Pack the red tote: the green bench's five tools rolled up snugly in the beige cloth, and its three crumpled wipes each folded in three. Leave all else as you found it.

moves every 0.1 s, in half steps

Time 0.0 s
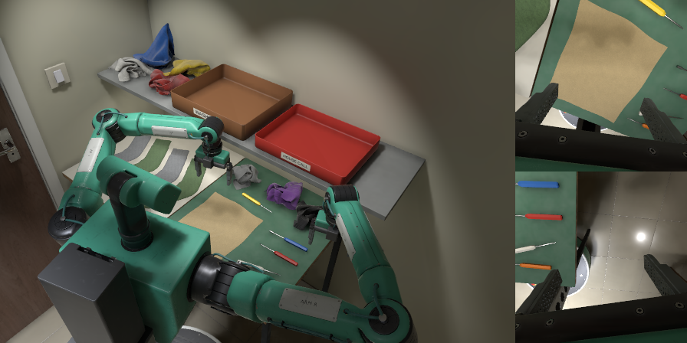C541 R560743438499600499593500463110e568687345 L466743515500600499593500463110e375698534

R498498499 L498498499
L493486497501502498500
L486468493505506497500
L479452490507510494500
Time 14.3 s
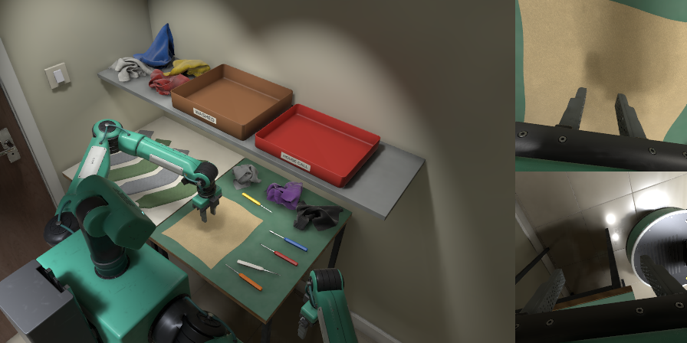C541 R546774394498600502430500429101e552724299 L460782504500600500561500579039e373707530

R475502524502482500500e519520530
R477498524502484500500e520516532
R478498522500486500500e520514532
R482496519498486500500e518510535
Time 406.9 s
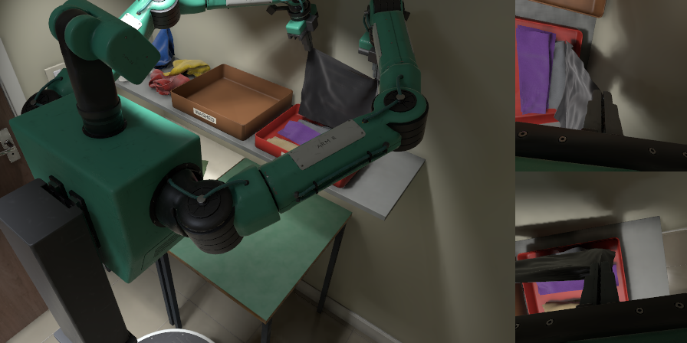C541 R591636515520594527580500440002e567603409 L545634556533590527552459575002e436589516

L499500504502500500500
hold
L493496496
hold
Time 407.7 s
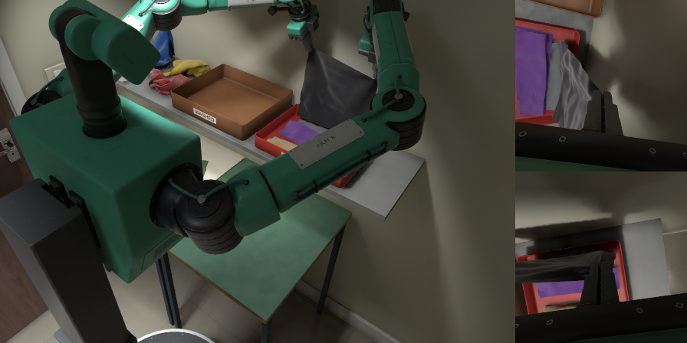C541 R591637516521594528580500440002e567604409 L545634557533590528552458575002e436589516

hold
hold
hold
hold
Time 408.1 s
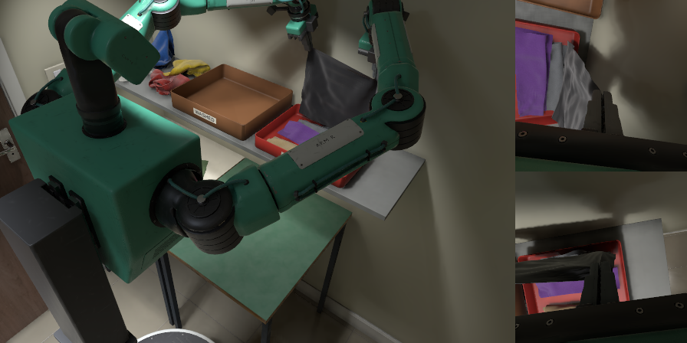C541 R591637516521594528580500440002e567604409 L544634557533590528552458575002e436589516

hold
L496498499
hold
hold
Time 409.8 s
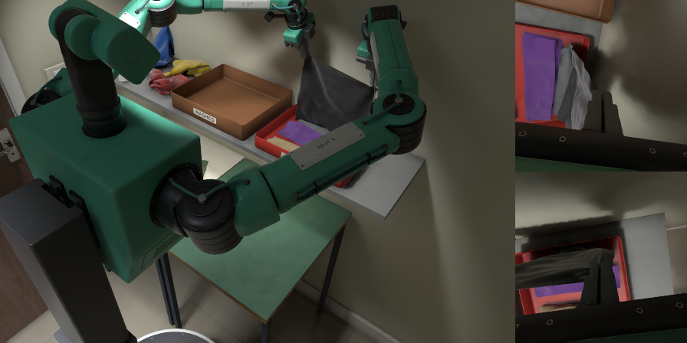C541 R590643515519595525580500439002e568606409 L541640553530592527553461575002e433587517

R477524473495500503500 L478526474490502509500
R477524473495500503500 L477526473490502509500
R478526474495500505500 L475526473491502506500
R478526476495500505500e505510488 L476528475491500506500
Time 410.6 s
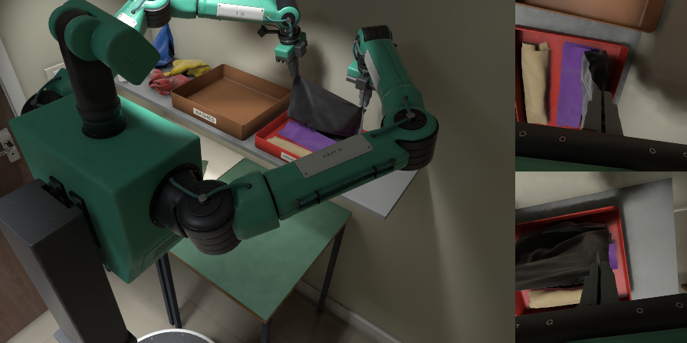C541 R582655504513598518580500440002e572610401 L533652542521597513558477578002e429590521

R480522478497500503500 L478520476491500506500
R481518480497500503500 L480518478493500506500
R483516481497500503500 L483516481493500506500
R486514485496500501500 L484514483495502505500
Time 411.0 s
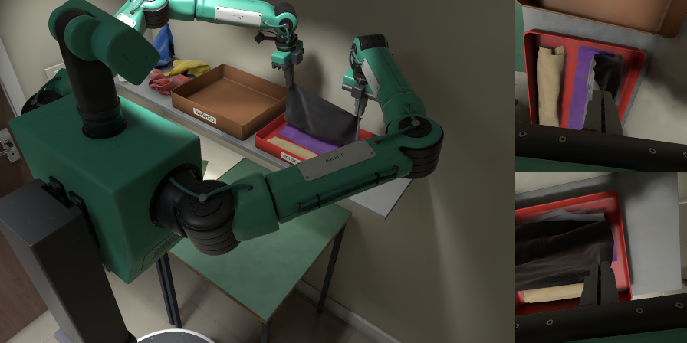C541 R579660500511598515579501439002e573612397 L529657537516598507559484580002e427591522

R489506490 L488506491
hold
R496496499
L496498499
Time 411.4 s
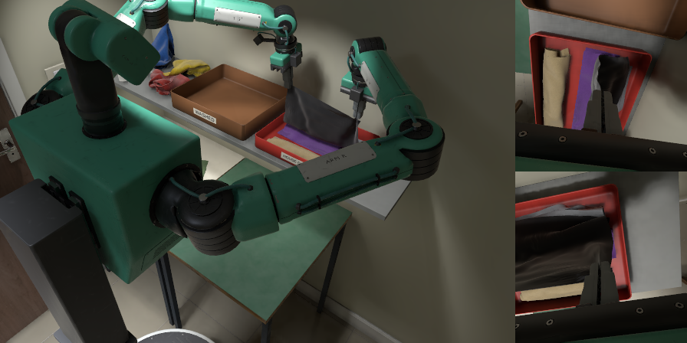C541 R578661499511598514579500439002e574612397 L528658536515599506559486579002e427591523

hold
hold
hold
hold
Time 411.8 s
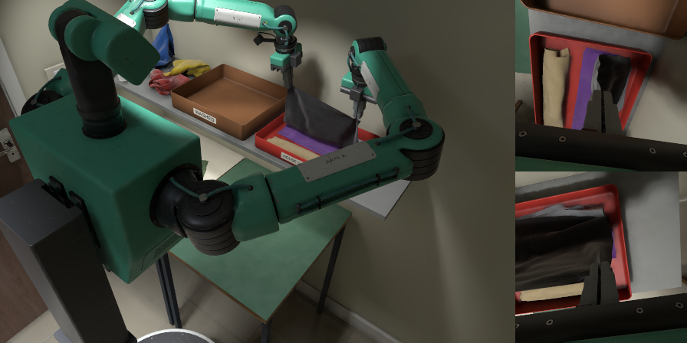C541 R578661499511598514579500439002e574612397 L528658536515599506559486579002e427591523

R499506504 L499504504
R504512509 L504512509501498498500
R510510514 L510510514
R510504518502500500500 L511504520503500497500
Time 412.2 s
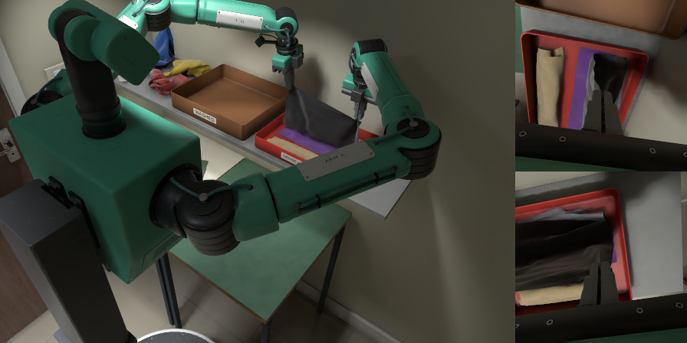C541 R580663501511598514580500439002e573613399 L531660539516598507559484580002e428593523

R511498520503500497500 L513500522505500495500e517508494
R513494522503500497500 L514496523507500494500
R516494523503500497500 L516494523509500494500
R516500525505500497500 L516502525507498494500
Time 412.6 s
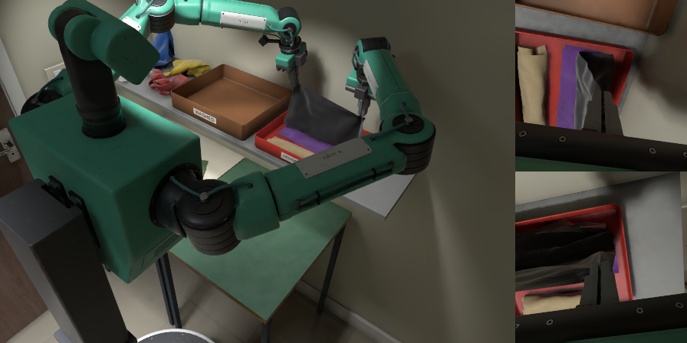C541 R584663507513598517579500439002e572614403 L535660544520597513558478579002e431593522

R517506527505500495500 L517508529507498494500
R519510526 L517512529507500494500
R516512525503500497500 L516516525509500494500
R516514523 L514518523509498494500
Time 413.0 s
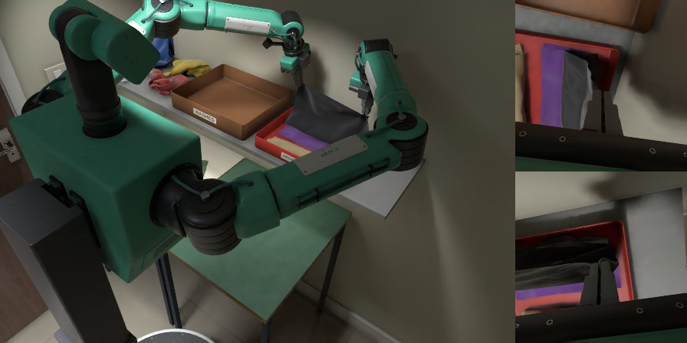C541 R588666513515597520579500439002e571615407 L539663550524595518556471578002e434597521

R513518522503500497500 L513520522507498494500
R510522518 L513522520507500494500
R510524516 L510526516507500494500
R510524514 L508524515507498494500
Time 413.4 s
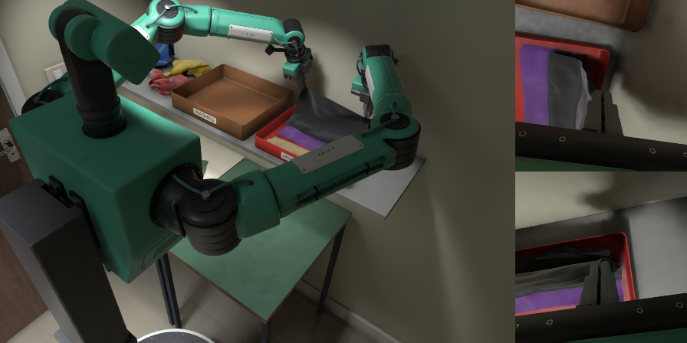C541 R591671517515597520579500439002e569619412 L543669555527593523555465576002e437601521

R507524513501500498500 L505524513507498494500
R504524509 L504524509507500494500
R501522506 L502522508505500495500
R501520506 L501520506505500497500
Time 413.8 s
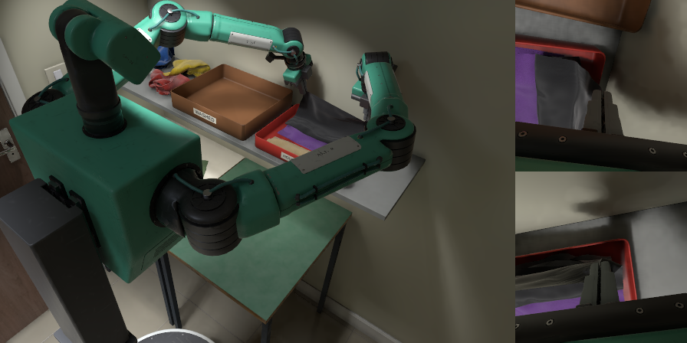C541 R593677519516596521579500439002e569622414 L544674557530591527553460575002e437603522

R501518504 L499520506505500497500
R499518502 L501518504
R498510500 L498510500
hold
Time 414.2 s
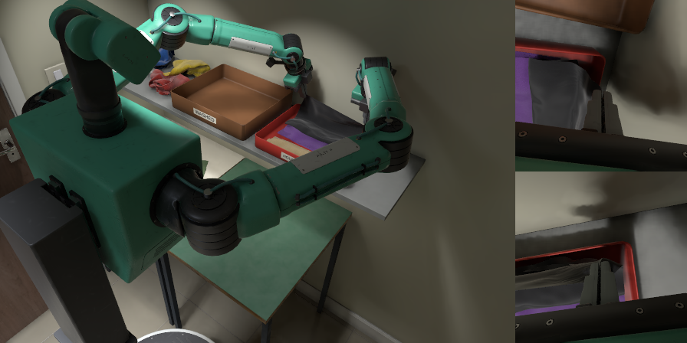C541 R594681520516596521579500439002e568624415 L545678558531591528553459574002e438606522

hold
hold
hold
L496498501
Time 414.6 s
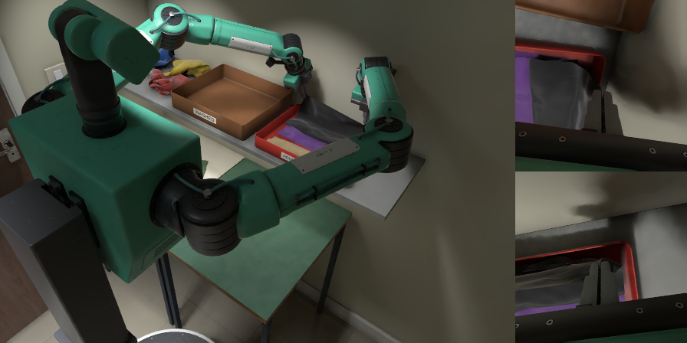C541 R594680520516596521579500439002e568624415 L545678558531591528553458574002e438605522

R498502499 L496504501501500498500
R496508499502498500500 L499512502
R495508497503500497500 L499514502504498499500
R492504492503500497500 L496510499
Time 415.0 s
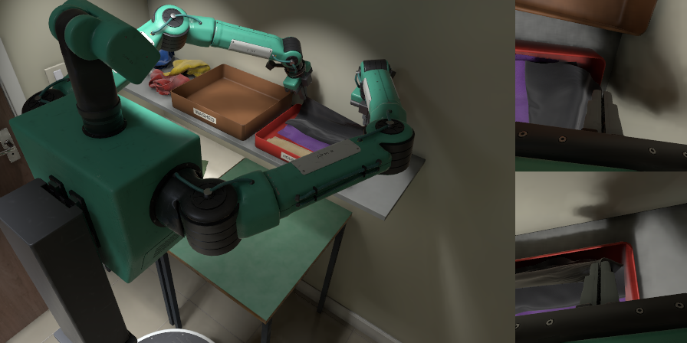C541 R593682520517596523579500439002e569624414 L546681559532590530552457574002e439606522

R486500485 L489504490504500499500
R481498480501500498500 L481500482504500499500
R480498478501500498500 L478498474504500499500
R480500478 L478500474504500499500e491496506
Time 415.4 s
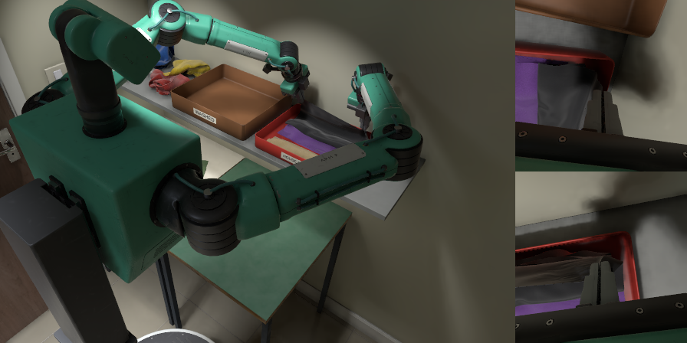C541 R590683516518595524580500440002e571624409 L542681554533589533551454573002e436603522

R481504480502500500500 L478502476504500501500e492504508
R481508482e505498486 L478506478e493502506
R483510481501500498500 L480508478502500500500
R483510481 L480512478504500499500
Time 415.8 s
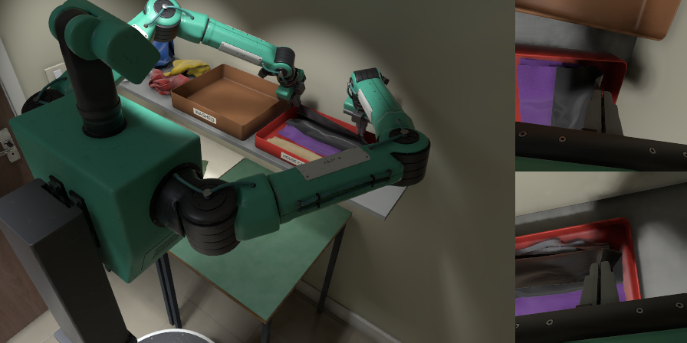C541 R587685512519595525580500439002e573623404 L539683550532588535552453571002e433601524

R483514481 L481514480506500499500
R486516483502500500500 L484516483506500499500e497514507
R487518487 L486518485e497526513
R489518490501500498500 L487522487502500501500e502522508
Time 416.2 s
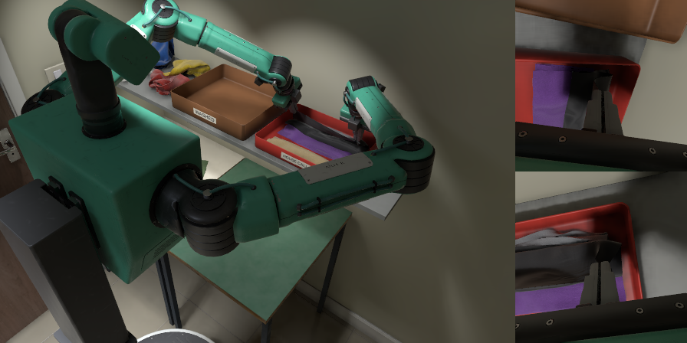C541 R585689508520594526579500439002e575625401 L536687546533587538551450570002e432601525

R490516492 L488518493
R490516492 L490520492
R492514494502500500500 L492518492
R492512494 L492516494502500501500
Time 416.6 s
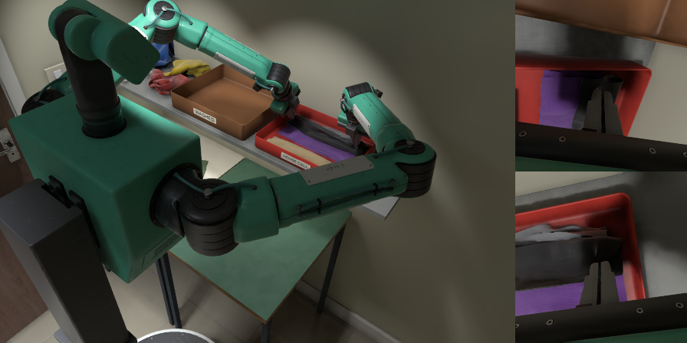C541 R584693507520594527579500439002e575626399 L535692545532587538552450569002e432603525

R495510495 L495510495
L495504497
hold
hold
hold
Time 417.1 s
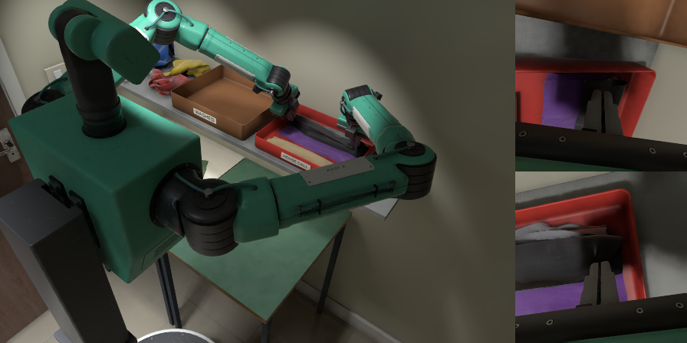C541 R584694507520594527579501439002e575627398 L534693544531587539552450569002e433603525

hold
hold
L498496499
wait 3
R493502496 L495502497
R490506494 L495504495
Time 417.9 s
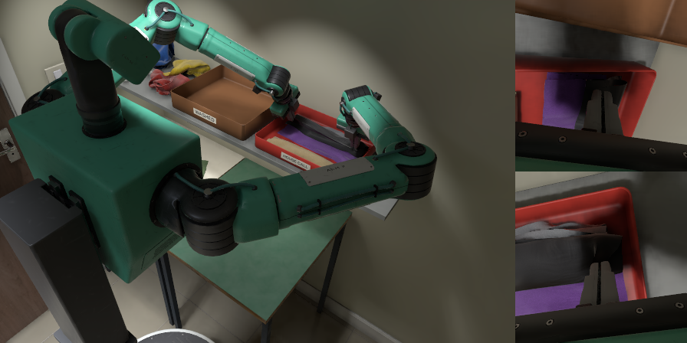C541 R583695506520594527579501439002e575627398 L534693544531587539552450569002e433603525

R492510492 L494506493
R492510492 L492508494e503520505
R492512494 L493508496500500502500e498524509
R493514496 L493506497e500524508
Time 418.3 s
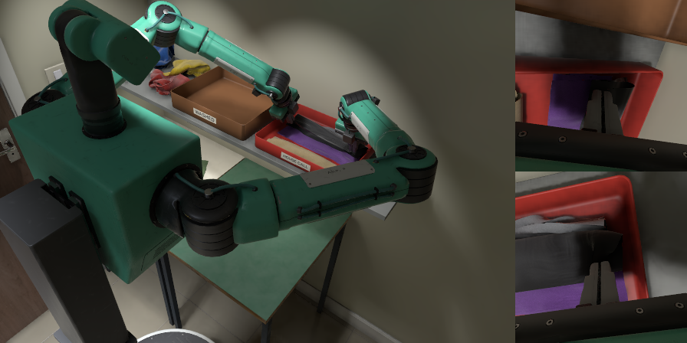C541 R582698505520594527579501439002e576628397 L534695543531587539553450569002e433605526

R493512497 L493504497e501518506
R495510497 L493502496502498500500e500510502
hold
R496500499
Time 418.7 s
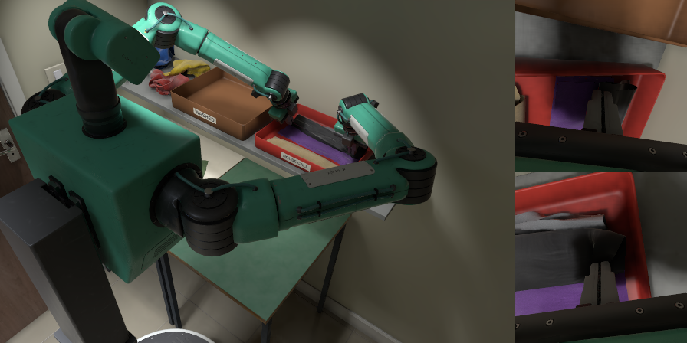C541 R582700504520594527579501439002e576629397 L533696542530586540552450569002e432607526

hold
R496498499500500498500
R498498499
hold
hold
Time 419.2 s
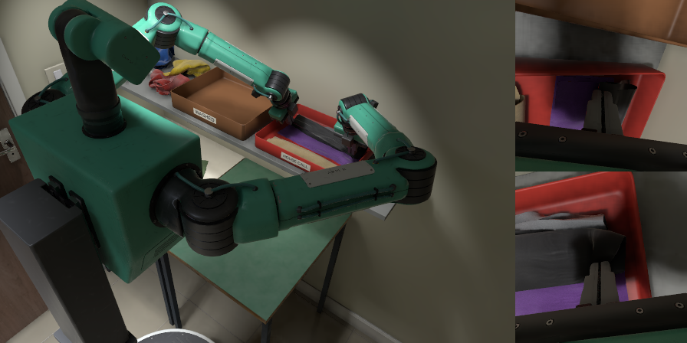C541 R582700504521594527579500439002e576629397 L533696542530587540552450569002e433606526

R496502499 L495500497
R496506499 L493500496
L493500496
hold
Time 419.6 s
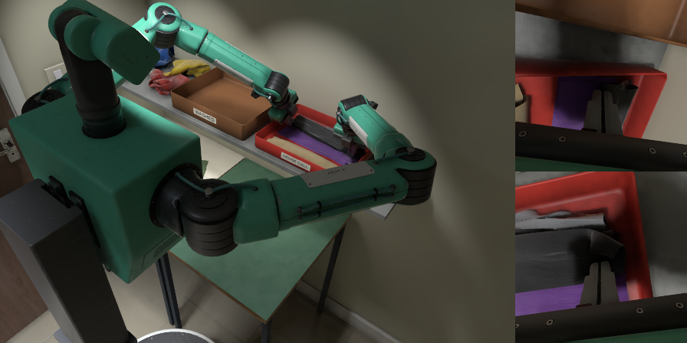C541 R582701504521594527579500439002e576630397 L533696542530587540552450569002e432606526

hold
hold
R503498495500500500510 L498498499500500500510
R506498492500500500514 L496498499498500500514
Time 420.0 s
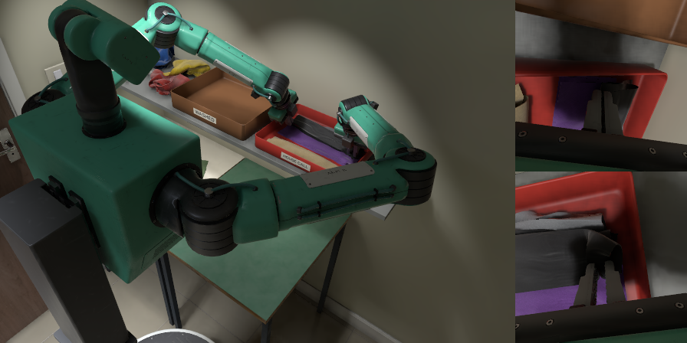C541 R583701504521594527579500439016e576630397 L533696542530587540552450569011e432606526

R504498493 L496498499495500503500
R501498496500498500505 L495498497491500506500
R501498498 L492498494486502510500
R501498498 L490500492482500512500
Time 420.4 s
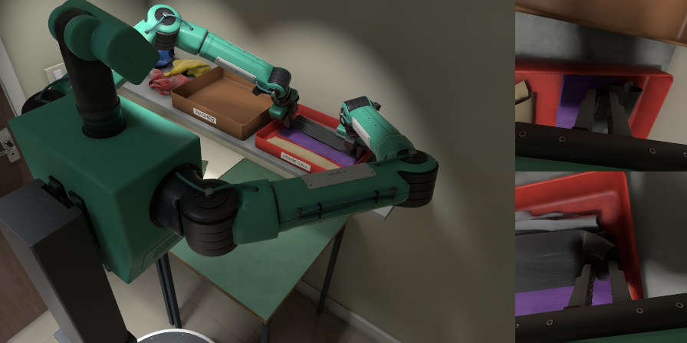C541 R584701503520594527580500440021e576630396 L532696541525591532555459573016e432608527

L489502490483500514500
R497496497 L489502490483500514500
R497492497 L489502490482500512500
R496486499 L489500490482500512500
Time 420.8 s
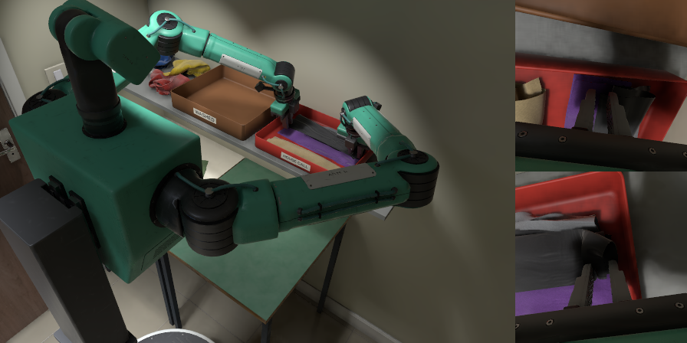C541 R584700503520594528580500440021e576630395 L531697539515597520559475577016e433612528

R496480499 L489498490486500511500
R493474497 L489496490491500506500
R490468494 L490486492497500503500
R486464493 L490476494
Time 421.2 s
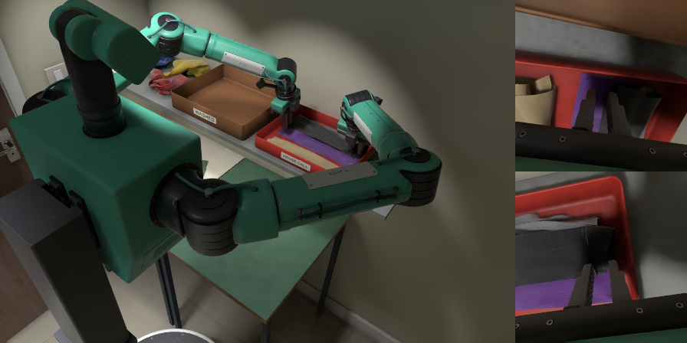C541 R583695502520594528580500440021e577628394 L530695537510598514560483578016e434613527

R482464492498500500500 L489468490496500493500
R480466492497500503500 L487464489493500487500
R474462494495500503500 L486458491492498481500
R470456495493500506500 L485452489491498478500
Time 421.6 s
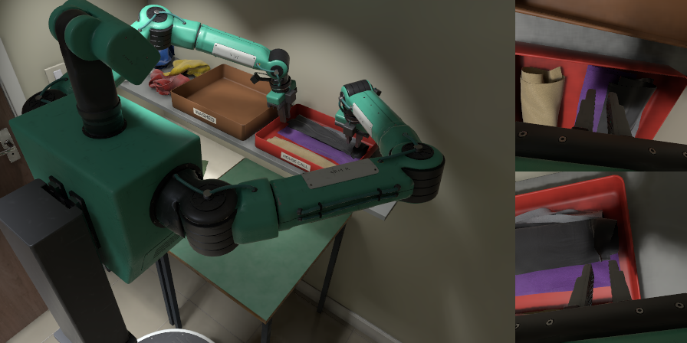C541 R579687501518595525580500440021e577624394 L528688535521597509557480580016e427610531

R467452491491500506500 L484446485488500476500
R467448489489500507500 L484442483488500476500e443488522
R466448487491500506500 L484440483488498474500e443488520
R466448487492500508500 L484440483486498475500e445496519
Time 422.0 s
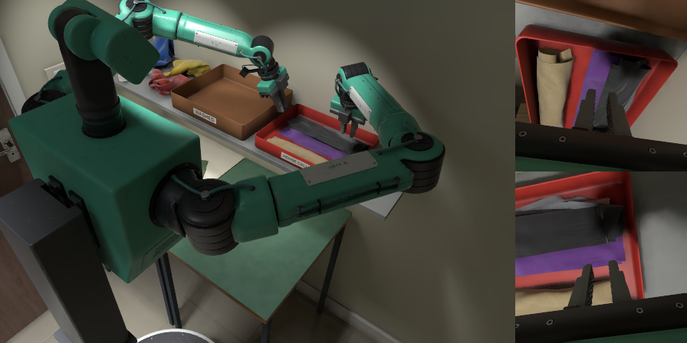C541 R572676499514597518580500440021e576619395 L525675532539592501552477582016e413605536

R469450489492500508500 L484444483486500477500e446500517
R471454492491500506500 L484448485489500478500
R475460491493500504500e491476514 L487454489492498481500
R480468492495500503500 L489462490492498483500
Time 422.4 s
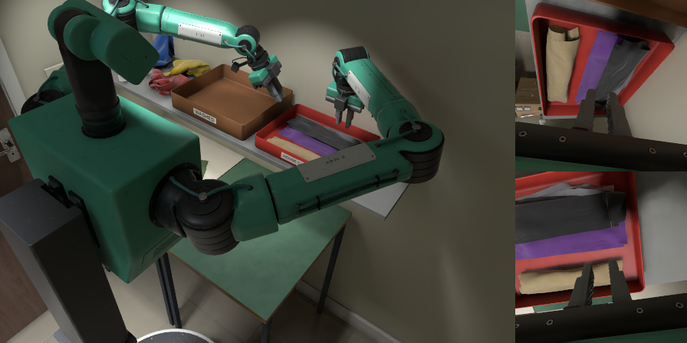C541 R567667497509599513580500440021e574614396 L522665529553585494548476585016e401604539

R488480495 L492478492
R495494497
hold
hold
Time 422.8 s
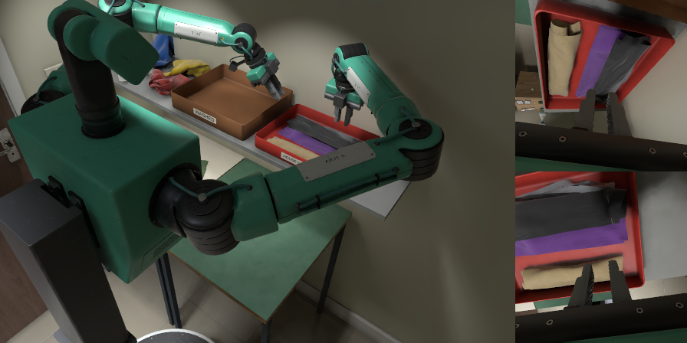C541 R566666497509599512580500440021e574613397 L522663529555583493547476585016e399604539

R498498499
hold
R495496497
L495500497
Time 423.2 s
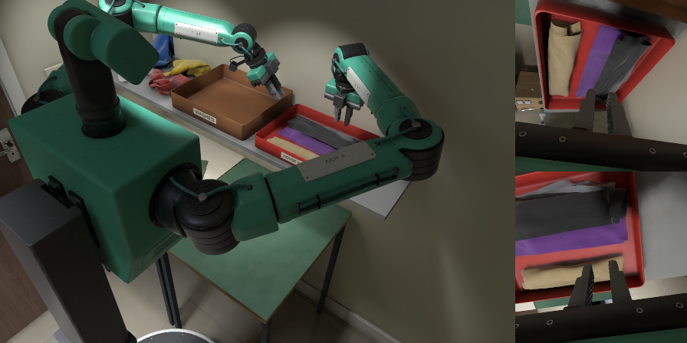C541 R566666497509599512580500440021e574612397 L522663529555583493547476585016e399604539

hold
hold
hold
R483488488500500500504 L483490490500500500505
R468478477502500500510 L465480482500500498511
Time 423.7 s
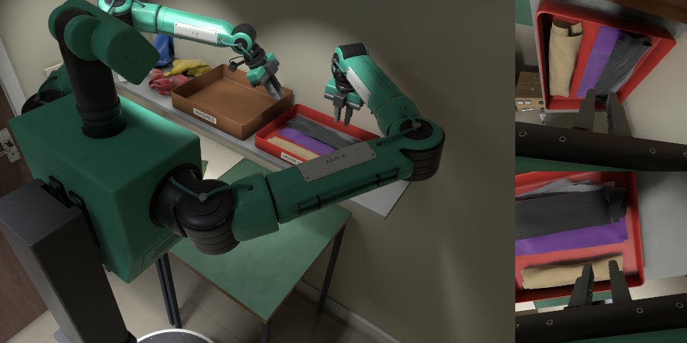C541 R565665496509599512580500440024e574612396 L521663528554584493547476585017e398604539

R456472469503500497500 L453474474
R451470464503500497506 L448472469502500500507
R448466463503500497500 L443470468502500500500
R448466461503500497507 L441470469500500500508
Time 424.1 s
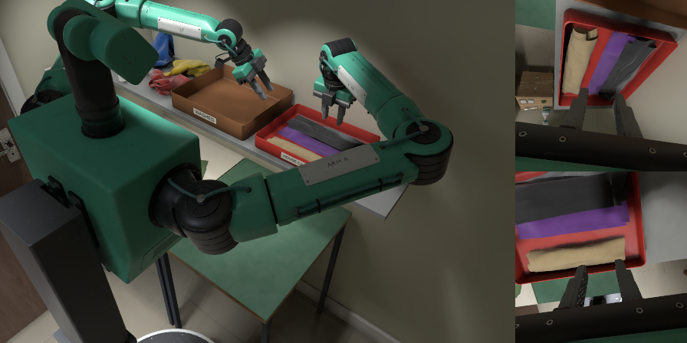C541 R555658489511598515580500439037e575609390 L510657522556583494547475585034e387600539

R444466462501500498500 L441470469500500500500e452480495
R444464462501500498507 L441468467502500500507
R443464460503500497500e496476484 L438468465
R445464459503500497505e494474485 L440470465500498500507
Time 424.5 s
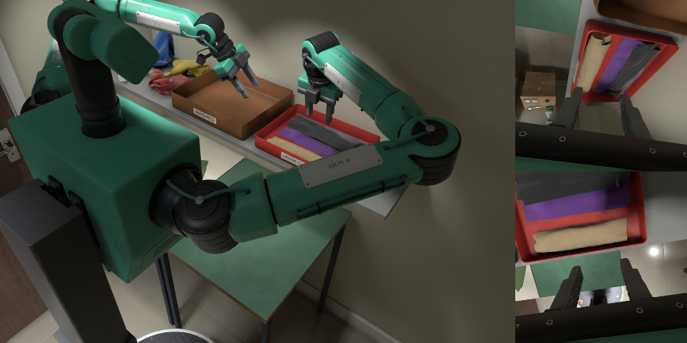C541 R544651480513598517580500439051e574604385 L497650515556583495546474585049e375595538

R448466463504500499500 L445470468500498500500
R453470466502500500504 L448472471502500500504
R460474470501500498500 L455478474
R465480475 L464482478500500500500
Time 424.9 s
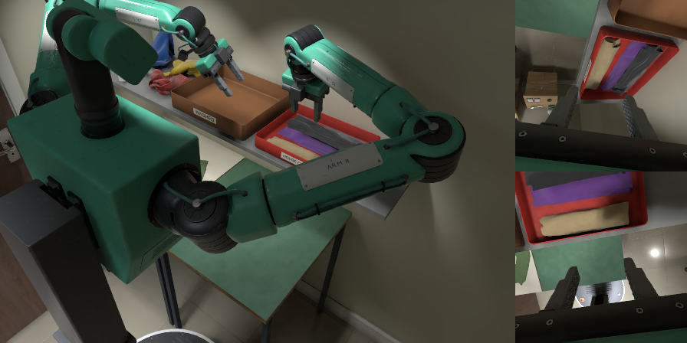C541 R534645473515597519580500439060e573600383 L486645509557582496546473585060e365594536

R478486485 L479488489
L493494496
hold
hold
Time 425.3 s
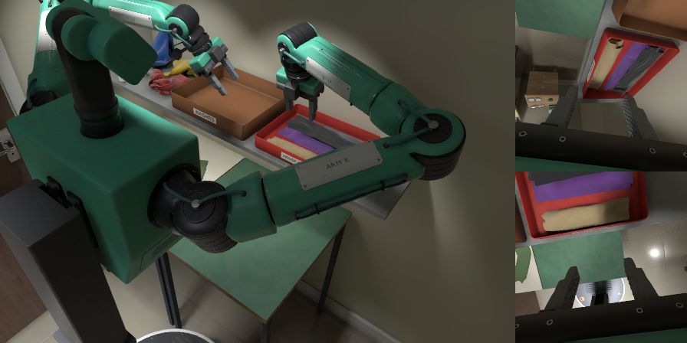C541 R531643471515597519580500439060e573599382 L483643508557582496545473585060e363593535

hold
hold
R497498495502500500500
L499498496
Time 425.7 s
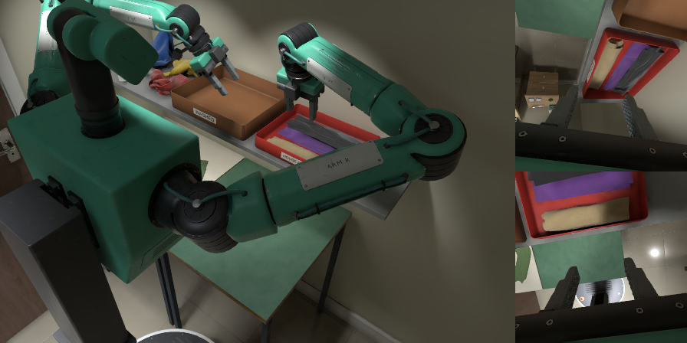C541 R531643471515597520580500439060e573599382 L483643507557582496545473585060e363593535

hold
R500500498
hold
hold
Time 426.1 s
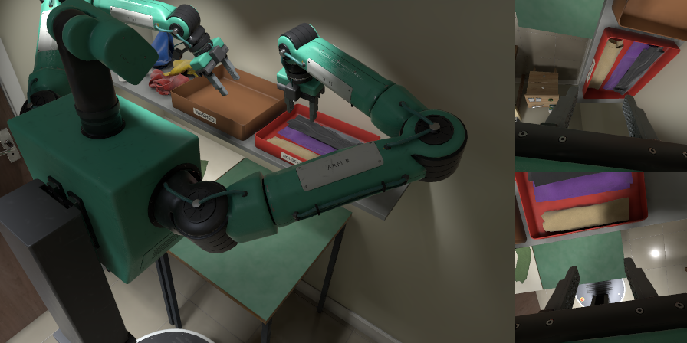C541 R531643471515597520580500439060e573599382 L484643507556582496545473585060e363593535

hold
hold
hold
R500498498
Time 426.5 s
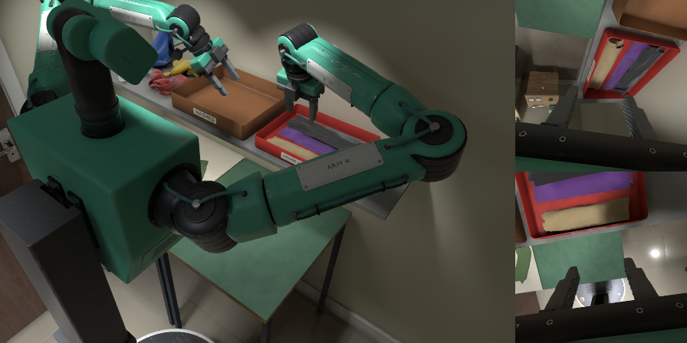C541 R531643471515597520580500439060e573599382 L484643507557582496545473585060e363593535

hold
hold
hold
hold
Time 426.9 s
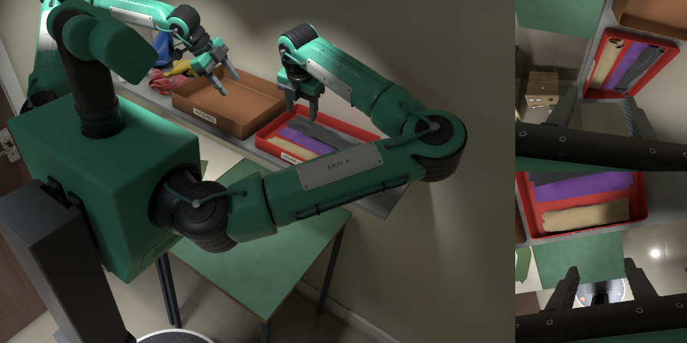C541 R531643471515597520580500439060e573599382 L484643507557582496545473585060e363593535

done
